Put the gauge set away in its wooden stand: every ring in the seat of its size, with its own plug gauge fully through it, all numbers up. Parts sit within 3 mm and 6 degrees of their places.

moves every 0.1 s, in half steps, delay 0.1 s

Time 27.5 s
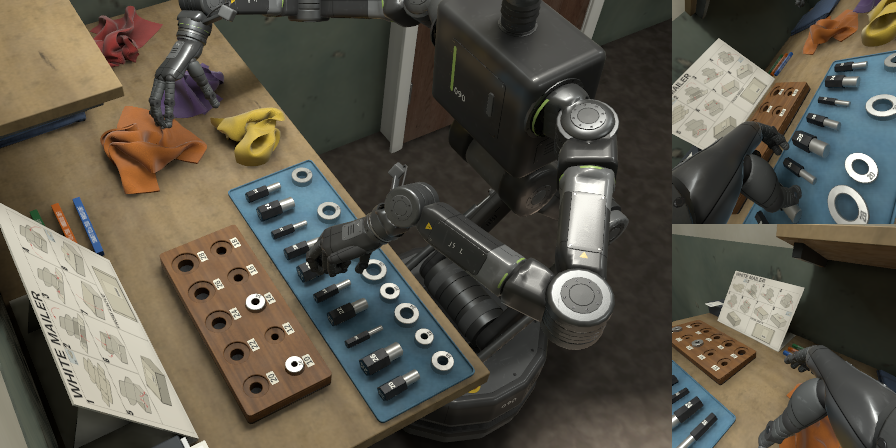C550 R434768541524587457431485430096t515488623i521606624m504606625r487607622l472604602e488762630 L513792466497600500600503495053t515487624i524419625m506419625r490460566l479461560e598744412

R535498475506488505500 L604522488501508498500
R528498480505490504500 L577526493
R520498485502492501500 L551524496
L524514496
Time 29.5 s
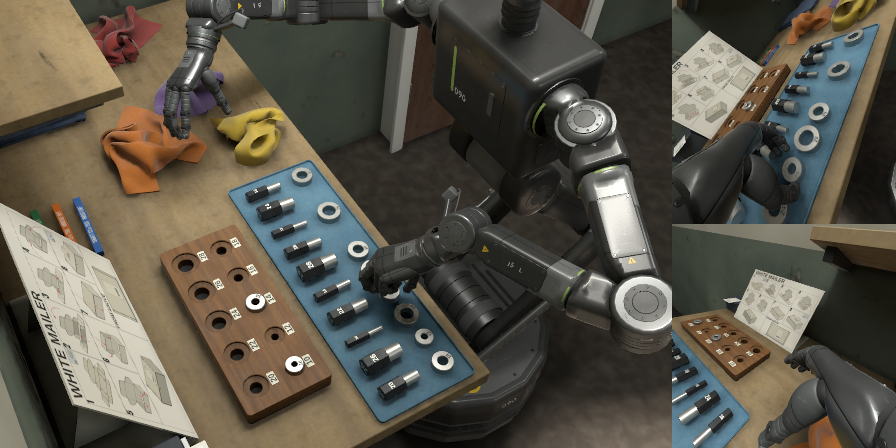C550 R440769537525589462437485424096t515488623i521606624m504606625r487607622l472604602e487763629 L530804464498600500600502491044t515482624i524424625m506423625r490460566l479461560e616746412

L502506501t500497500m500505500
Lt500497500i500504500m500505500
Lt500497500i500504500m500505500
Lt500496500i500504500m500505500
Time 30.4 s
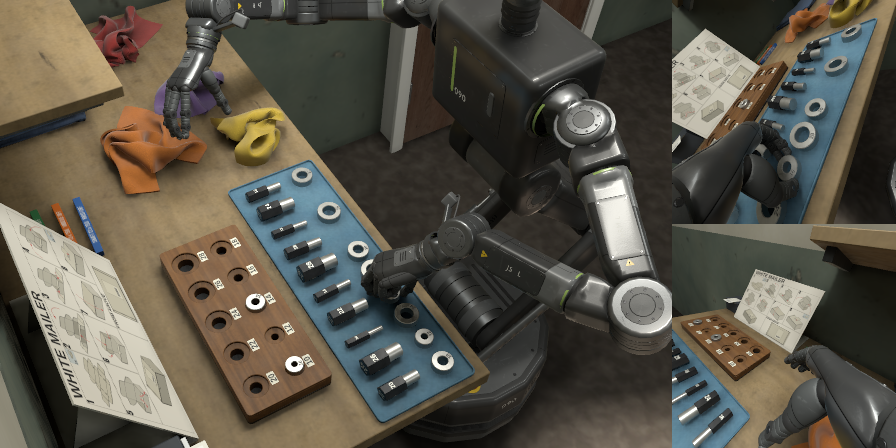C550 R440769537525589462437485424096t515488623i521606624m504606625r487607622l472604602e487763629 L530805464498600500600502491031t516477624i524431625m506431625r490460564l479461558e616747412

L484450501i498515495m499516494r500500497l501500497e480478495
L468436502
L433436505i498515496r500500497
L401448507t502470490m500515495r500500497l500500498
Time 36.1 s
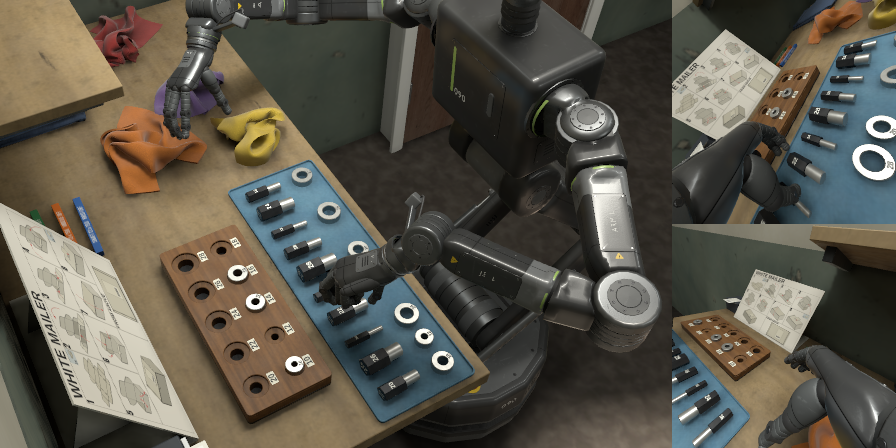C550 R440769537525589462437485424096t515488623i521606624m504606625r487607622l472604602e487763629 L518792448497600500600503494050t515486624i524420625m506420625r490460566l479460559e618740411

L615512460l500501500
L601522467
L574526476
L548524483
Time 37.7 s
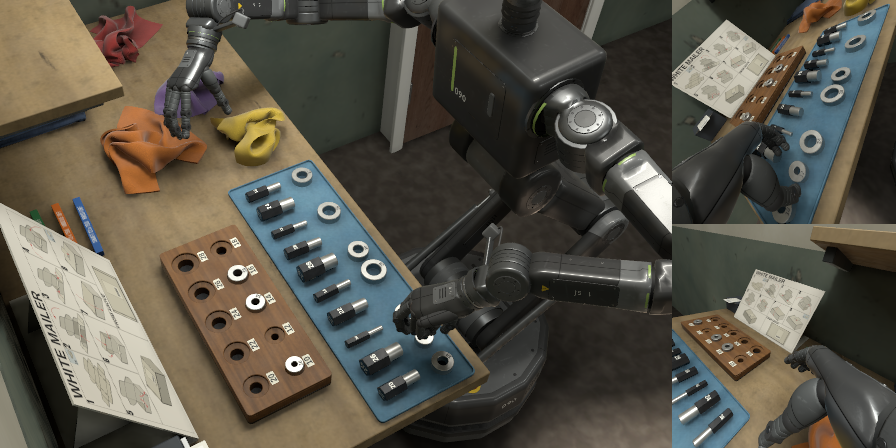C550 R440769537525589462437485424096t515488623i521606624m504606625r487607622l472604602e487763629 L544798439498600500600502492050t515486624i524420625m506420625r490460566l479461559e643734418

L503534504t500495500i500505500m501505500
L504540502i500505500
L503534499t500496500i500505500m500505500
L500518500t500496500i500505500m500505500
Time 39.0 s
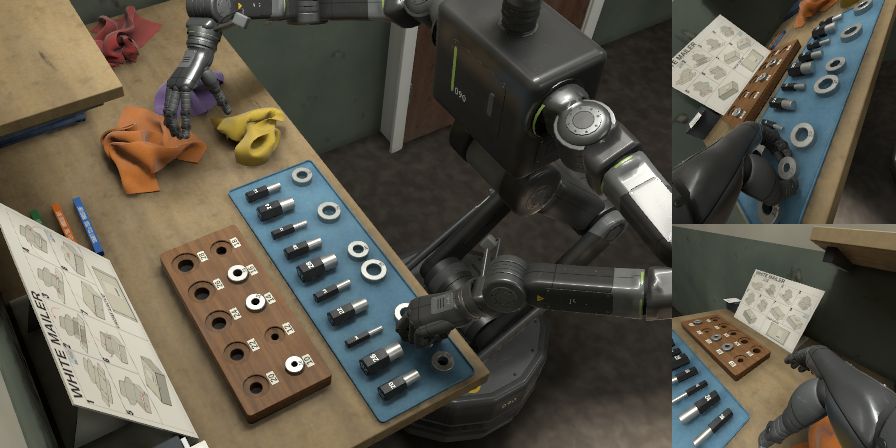C550 R440769537525589462437485424096t515488623i521606624m504606625r487607622l472604602e487763629 L544805439498600500600502491027t515475624i524434625m506433625r490460565l479461558e642735418

L485450499t501479494i498512497m500511496r500500497l501499497
L470438499r500500497l501500497
L438438499t502476492i498513496m499513495
L406448496t503473491i498514495m499514495r500500497l500500498e407512468
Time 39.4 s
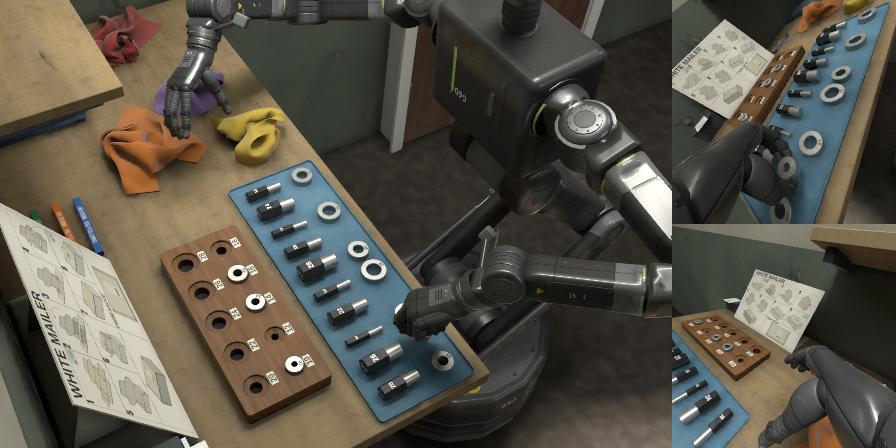C550 R440768537525589462437485424096t515488623i521606624m504606625r487607622l472604602e487763629 L540796439498600500600502491026t515475624i524435626m506433625r490460561l480461555e638736416

L382468496t503470489i498516494m499515494l500500498
L371484495i498515495r500499497
L370496497l500499498
L368496496i497515495
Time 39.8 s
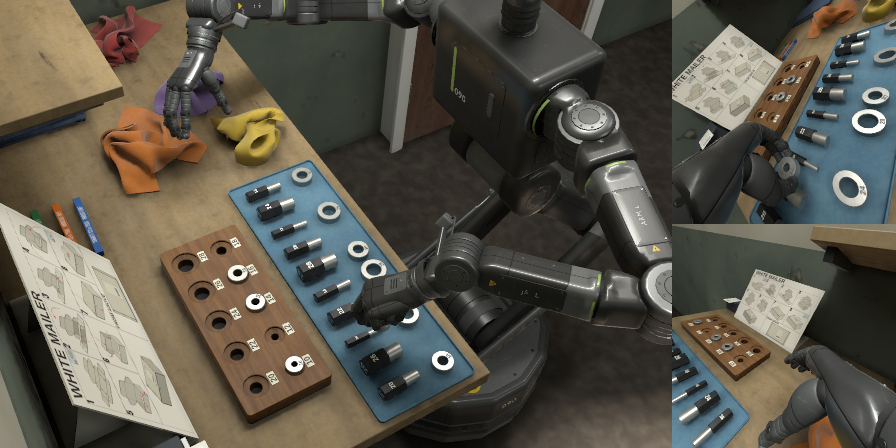C550 R440769537525589462437485424096t515488623i521606624m504606625r487607622l472604602e487763629 L517791438499600500600501491025t515475624i525435625m506434625r491460558l479461553e613739410

L371498495r499499499
L375502497
L386512496r499499499l500499499e392508521
L400522496
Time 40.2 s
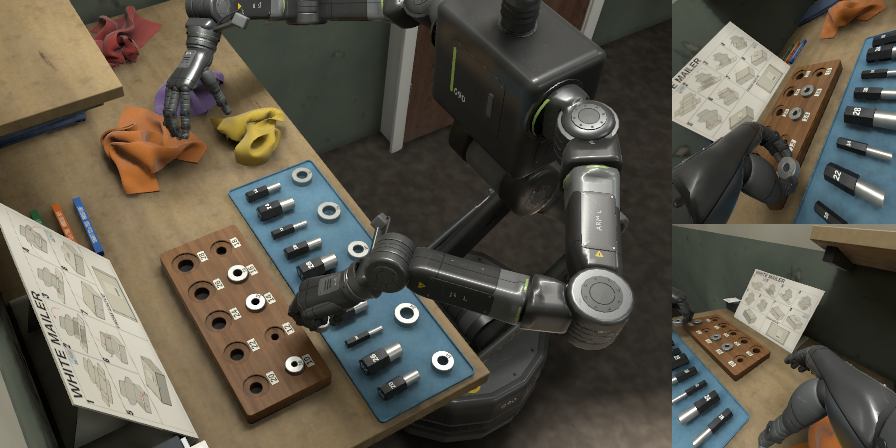C550 R440769537525589462437485424096t515488623i521606624m504606625r487607622l472604602e487763629 L491791437499600501600501491025t515475624i524435625m505434625r490459557l479459551e589742413

L428528496
L454526498r500498499
L479516497
hold
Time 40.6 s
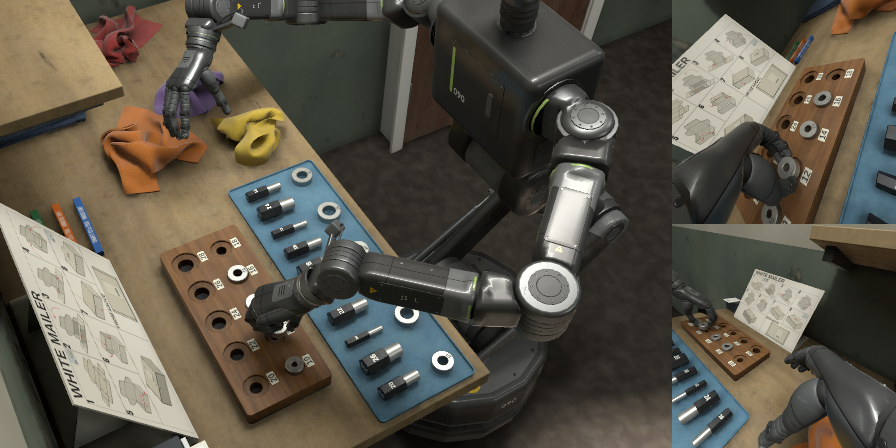C550 R440769537525589462437485424096t515488623i521606624m504606625r487607622l472604602e487763629 L478796437499600500600501491025t515475624i524435625m505434625r490457556l478459551e578744417

hold
hold
hold
hold
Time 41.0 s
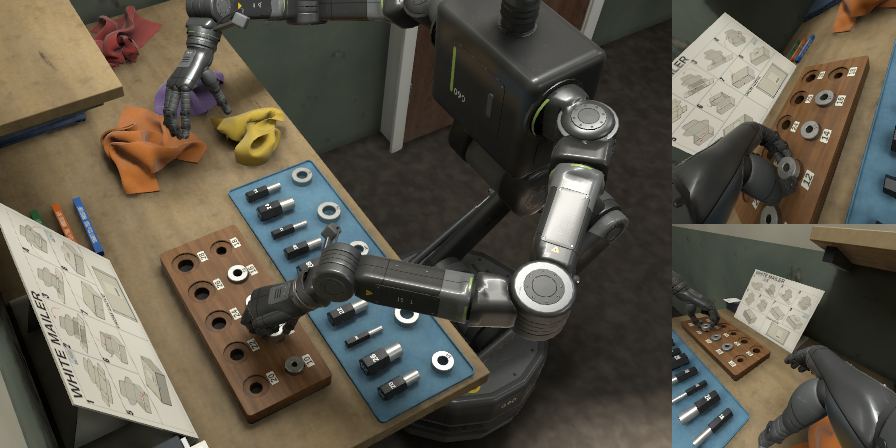C550 R440769537525589462437485424096t515488623i521606624m504606625r487607622l472604602e487763629 L477797437498600500600502491025t515475624i524435625m505434625r490457556l478459551e579745417

L504498500
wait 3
L502498501
L502502501
L501506503
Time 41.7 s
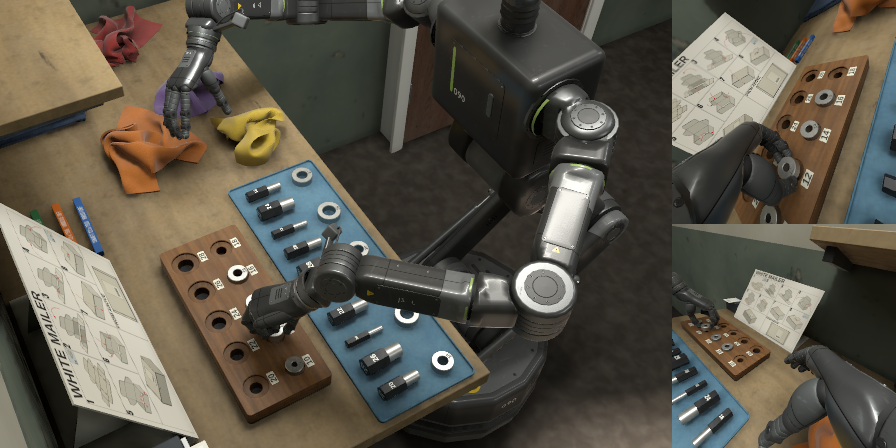C550 R440769537525589462437485424096t515488623i521606624m504606625r487607622l472604602e487763629 L478797437498600500600502491025t515475624i524435625m505434625r490457556l478459551e579745416

L502510501
L502510501
L503508499
hold
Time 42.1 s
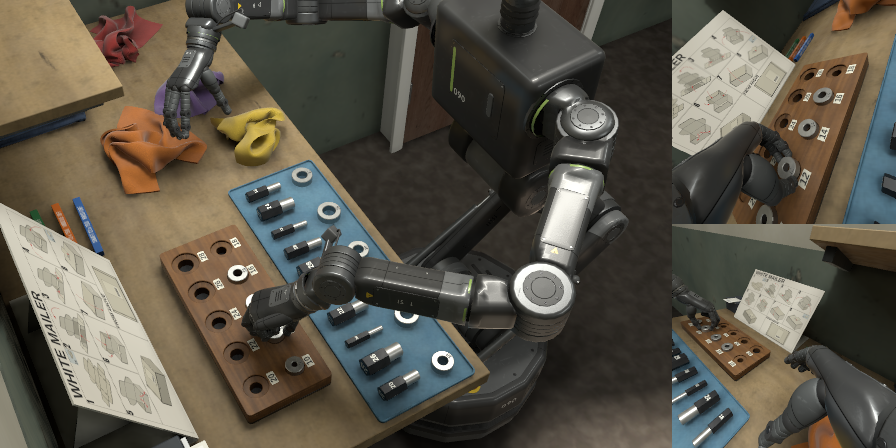C550 R440769537525589462437485424096t515488623i521606624m504606625r487607622l472604602e487763629 L477799437498600500600502491025t515475624i524435625m505434625r490457556l478459551e579746417

hold
L503500499500498500500t502477493i498512496m500511496
L503500499499496502500t500492498i499504499m500504499
L503500499499496502500t500501500i500499500m500499500
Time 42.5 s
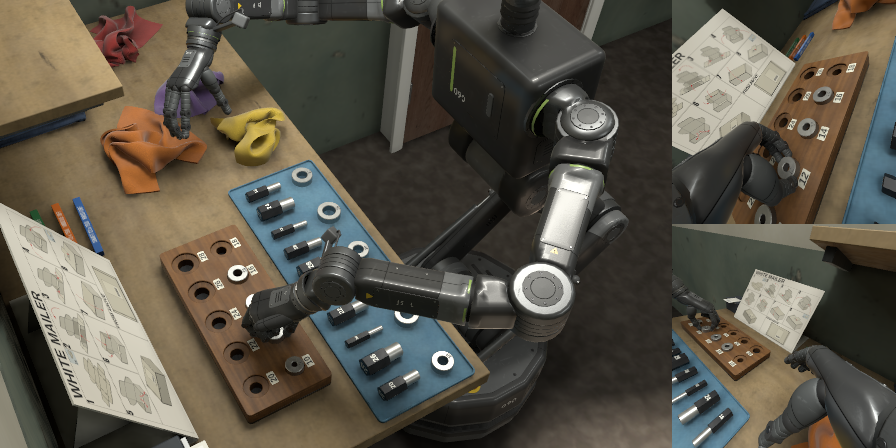C550 R440769537525589462437485424096t515488623i521606624m504606625r487607622l472604602e487763629 L477799437498600500600502492026t515475624i523434625m506434625r490457556l478459551e579746417

L504500500500494500500t500501500i500499500m500499500
L504500500500494500500t500502500i500498500m500498500
L504498502t500503500i500498500
L505484504502498501500t501506500i500495500m500495499r500501501l500501501
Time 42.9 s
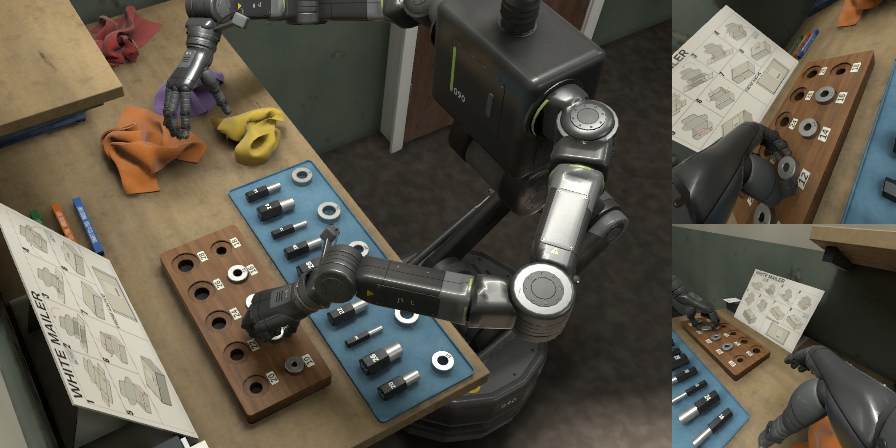C550 R440769537525589462437485424096t515488623i521606624m504606625r487607622l472604602e487763629 L478799437498600500600502496031t514476624i524431626m506431626r490457556l478459551e579746417

L510470512t501512500i500489499m500489499r500501502l500501503
L525458535t500514501i500486500m501484500r500502506l500502506
L546464560t500509500m501490500r500501504
L565476585500502500500i500495500r500502506e528488489
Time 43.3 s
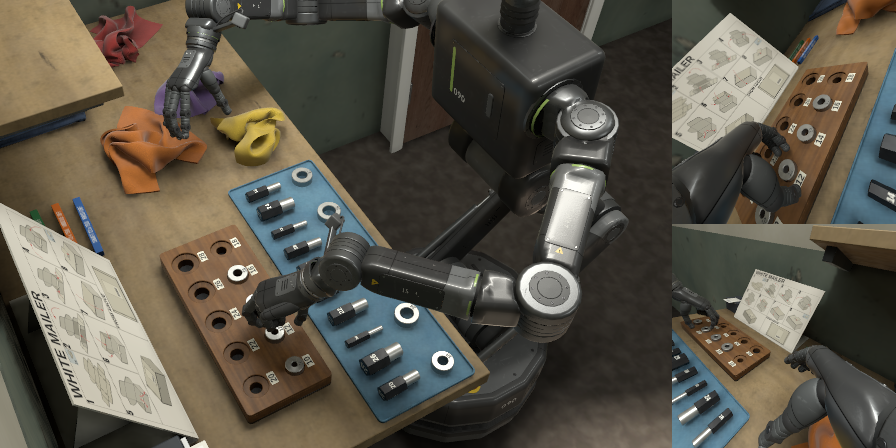C550 R440769537525589462437485424096t515488623i521606624m504606625r487607622l472604602e487763629 L482793443498600500600502496058t515490625i524418625m506416625r490459561l478461556e582744415

L576490599500504500500r500501505l501500502e527494491
L582496607l501500502e518500495
L581500608500504500500
L581500608501504498500r500500501l500500502
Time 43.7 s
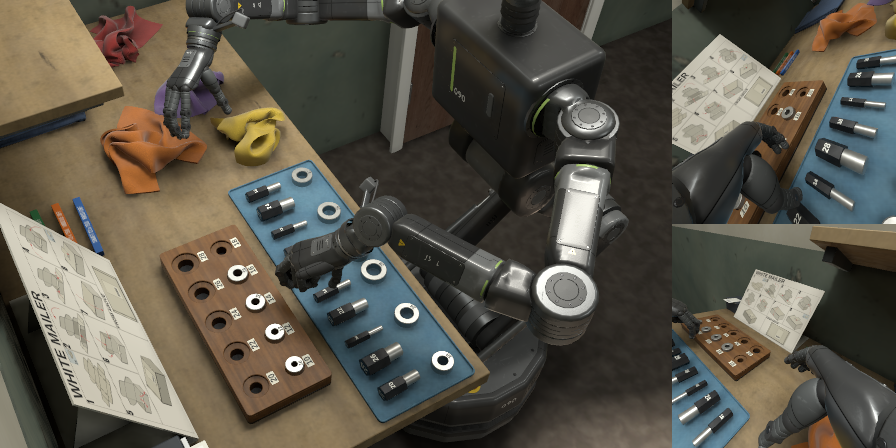C550 R440769537525589462437485424096t515488623i521606624m504606625r487607622l472604602e487763629 L497792464497600500600503494059t515490624i524417625m506417625r490460565l479461558e586744414

L580504606501504498500t500499500
L574512599
L563522584500504500500e477524511
L546526560
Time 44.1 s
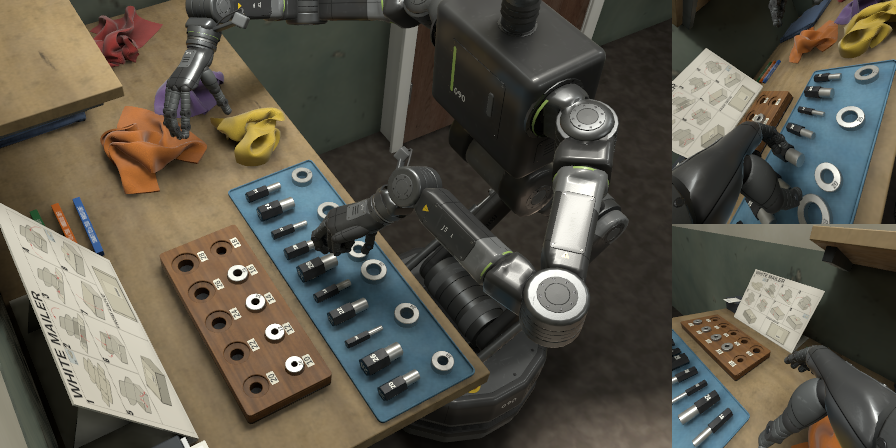C550 R440769537525589462437485424096t515488623i521606624m504606625r487607622l472604602e487763629 L512795483497600500600503492058t515490624i524417625m506417625r490460566l478461559e583748416

L530522539
L517514520501500498500
hold
hold
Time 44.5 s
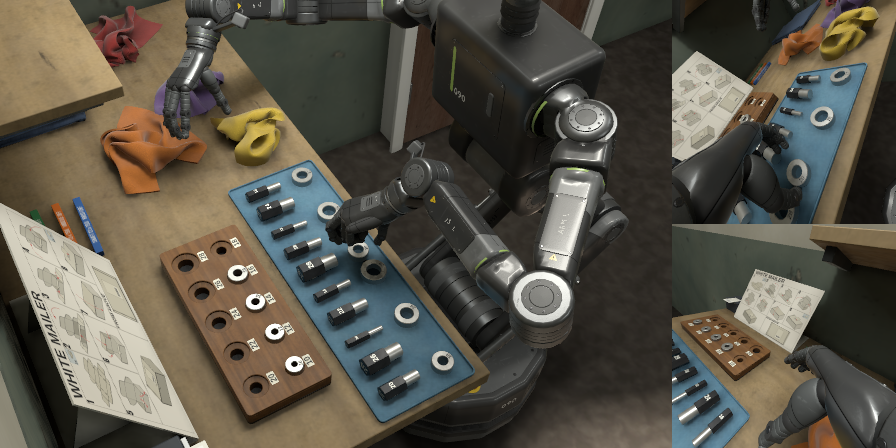C550 R440769537525589462437485424096t515488623i521606624m504606625r487607622l472604602e487763629 L516798489498600500600502491058t515490624i524417625m506417625r490460566l478461559e581751417

hold
L503516499t500496500i500503500m500502500
L503532499t500494500i500505500m500505500
L504540500i500505500
L503530499t500495500i500505500m500505500
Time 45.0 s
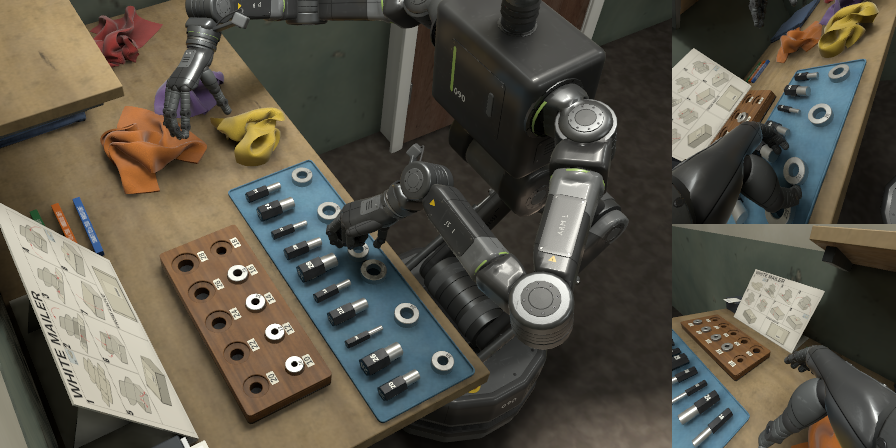C550 R440769537525589462437485424096t515488623i521606624m504606625r487607622l472604602e487763629 L516802489498600500600502491051t515486624i524420625m506419625r490460566l478461559e582754418

L503518499t500496500i500505500m500504500
Lm500504500
Lt500497500i500505500m500504500
L503498499t500497500i500504500m500504500
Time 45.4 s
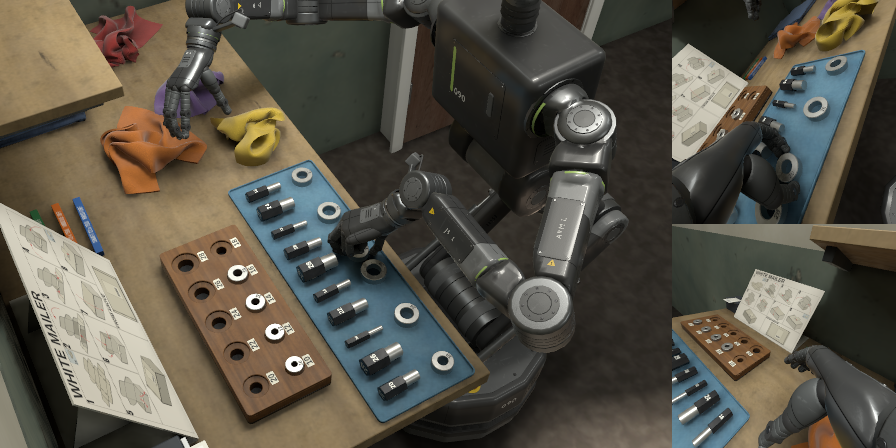C550 R440769537525589462437485424096t515488623i521606624m504606625r487607622l472604602e487763629 L516806489498600500600502491041t515481624i524426625m506425625r490460566l478461559e583756418

Lt500497500i500504500m500504500
Lt500501500i500499500m500504500
Lt500495500i500503500m500502500
L503496499t501483497i499508499m500507498r500500498l501500498
L503486499t501477495i499511498m499509497r500500497
L500472496t501479495l501499497
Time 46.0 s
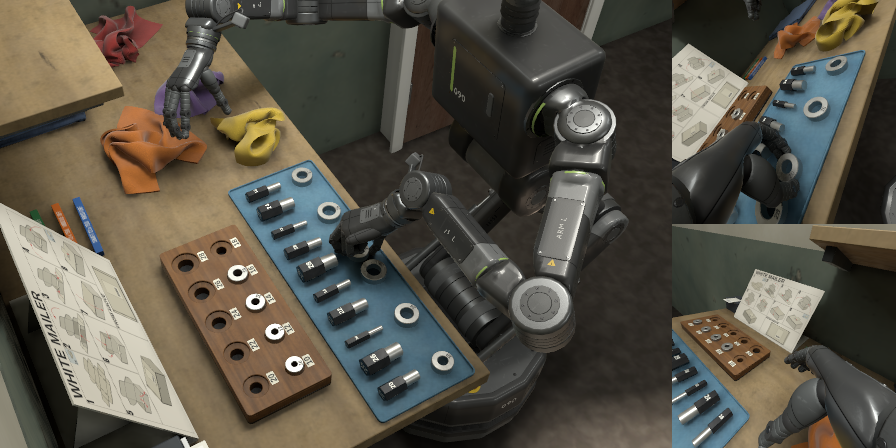C550 R440769537525589462437485424096t515488623i521606624m504606625r487607622l472604602e487763629 L516805488498600500600502491035t515478624i524429626m506428625r490460564l479461558e583756418

L495452488t502478494i498513497m500512496r500500497
L488440474t502478494r500500497l501500498e502454487
L472436448t502475493i498515497m500514496l500500498e515446483
L457446424t503471491i498516496m499515495r500500497l500500498e526448484
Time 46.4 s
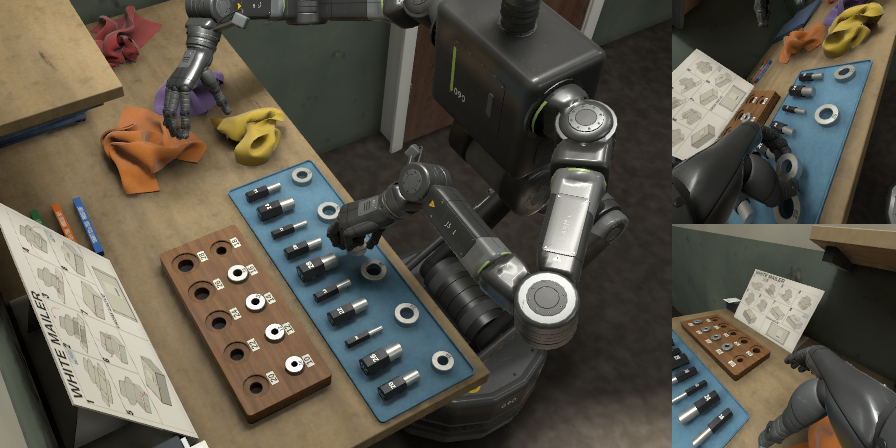C550 R440769537525589462437485424096t515488623i521606624m504606625r487607622l472604602e487763629 L513795483498600500600502491034t515478624i524429626m506428625r490460561l479460555e584748415

L446464405500500500500t503469490i498517496m499516495l500500498
L443482394i498516495r500499497l500499498
L438494390m500515495l500499498
L438498390r500499498l500499498
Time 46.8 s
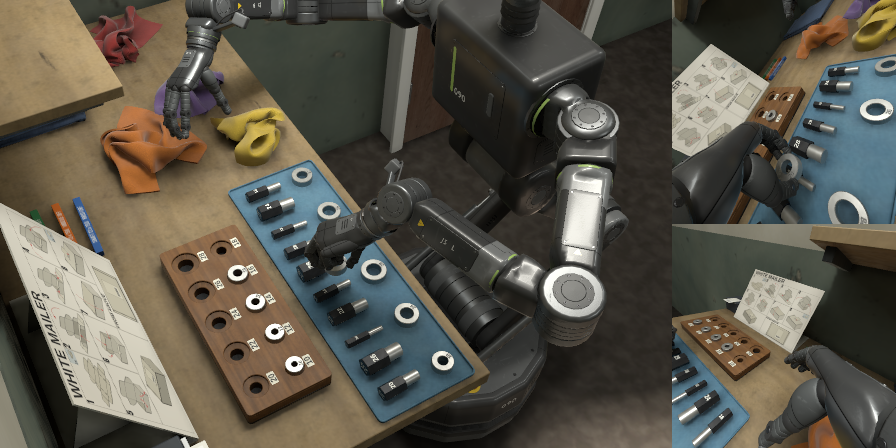C550 R440769537525589462437485424096t515488623i521606624m504606625r487607622l472604602e487763629 L501791463499600500600501491034t515478624i524430625m506429625r490459558l479459553e589743413

L440498391
L442496391r500499499l500499499
L440496391e480492504
L437498391e470494507
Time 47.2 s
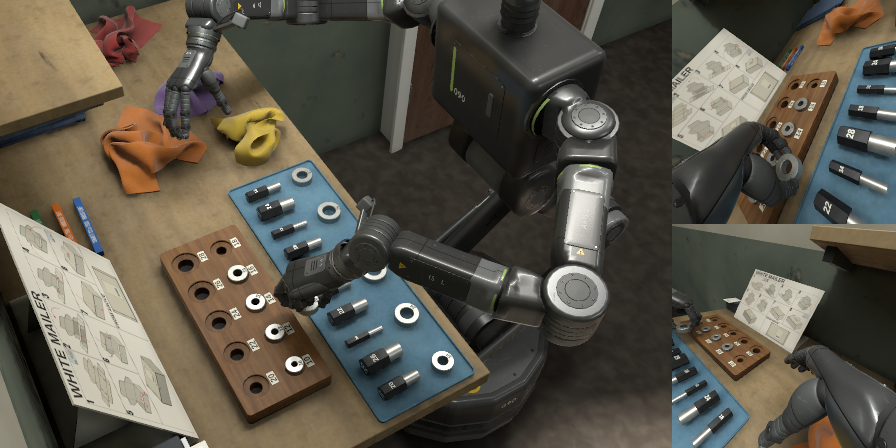C550 R440769537525589462437485424096t515488623i521606624m504606625r487607622l472604602e487763629 L489791442499600501600501491034t515478624i524430625m506429625r490458557l478458551e588742413

L437498391r499499499e461498512
L440500395e452504517
L445510402
L454522415
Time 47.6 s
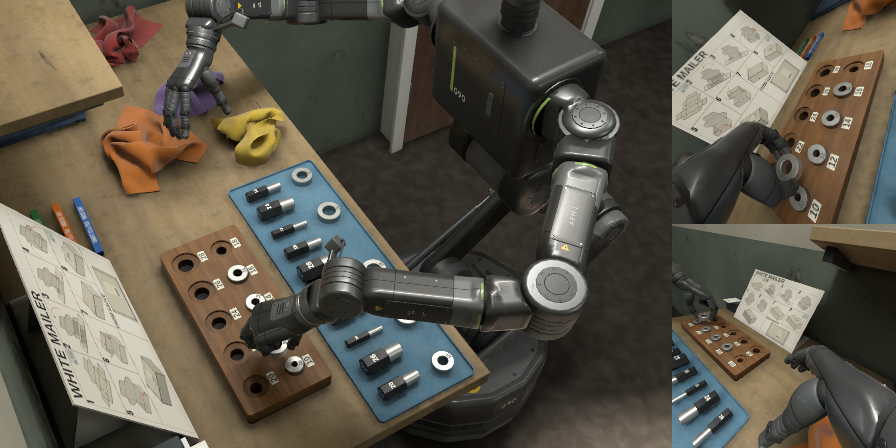C550 R440769537525589462437485424096t515488623i521606624m504606625r487607622l472604602e487762629 L476792421498600501600502491034t515478624i524430625m506429625r490458556l478458551e579742416

L467526440
L481524462
L493514483
hold
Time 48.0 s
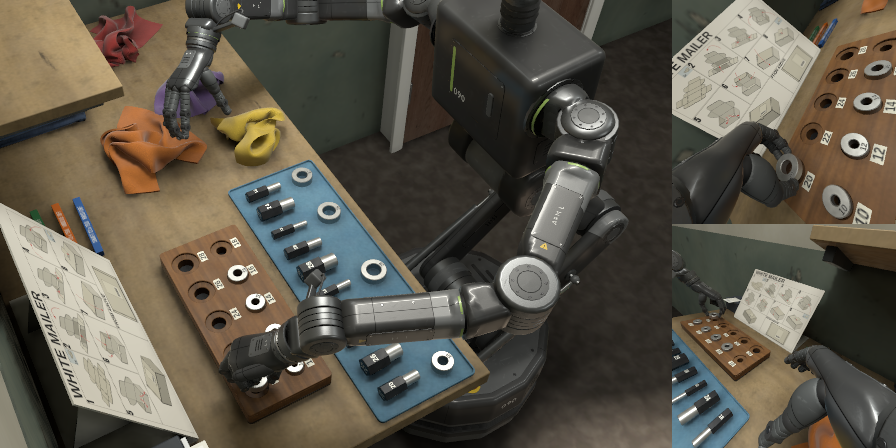C550 R440769537525589462437485424096t515488623i521606624m504606625r487607622l472604602e487762629 L471797411498600501600502491034t515478624i524430625m506429625r490458556l478458551e572745419

L502498501
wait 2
L502500501
L502504501
L502506501
